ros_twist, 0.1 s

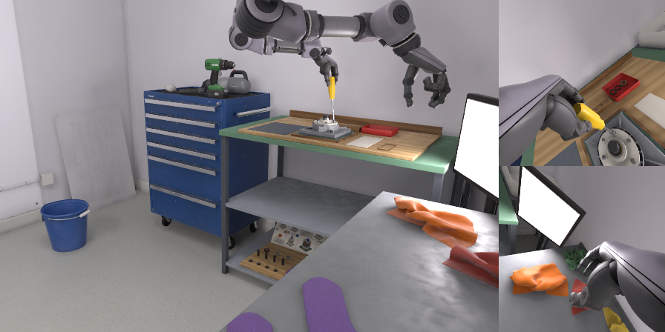R 380 -400 1120, 0 0 -100, 98 -18 0, 41, tips 15 19 124, 23 75 126, 5 75 125, -11 40 66, -27 38 59. L 441 435 1098, 15 1 -99, -79 -60 -13, 19, tips 14 -29 124, 22 -64 125, 5 -61 125, -12 -43 56, -28 -40 50. Base. Camera -207 -1330 1243, 15 95 -29, 99 -15 1

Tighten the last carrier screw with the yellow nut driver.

right_twist: {linear: {x: 0.000, y: 0.000, z: 0.000}, angular: {x: 0.00, y: 0.00, z: 0.00}}
right_gripper: {position: 0.042}
right_thumb: {thumb_x: 0.000, thumb_y: 0.000, thumb_z: 0.000}
right_index: {index_x: 0.000, index_y: 0.000, index_z: 0.000}
right_middle: {middle_x: 0.000, middle_y: 0.000, middle_z: 0.000}
right_ring: {ring_x: 0.000, ring_y: 0.000, ring_z: 0.000}
right_little: {little_x: 0.000, little_y: 0.000, little_z: 0.000}
left_twist: {linear: {x: 0.000, y: 0.000, z: 0.000}, angular: {x: 0.26, y: -0.12, z: -1.67}}
left_gripper: {position: 0.004}
left_thumb: {thumb_x: 0.000, thumb_y: 0.000, thumb_z: 0.000}
left_index: {index_x: 0.000, index_y: 0.000, index_z: 0.000}
left_middle: {middle_x: 0.000, middle_y: 0.000, middle_z: 0.000}
left_ring: {ring_x: 0.000, ring_y: 0.000, ring_z: 0.000}
left_little: {little_x: 0.000, little_y: 0.000, little_z: 0.000}
cmd_vel: {linear: {x: 0.000, y: 0.000}, angular: {z: 0.00}}
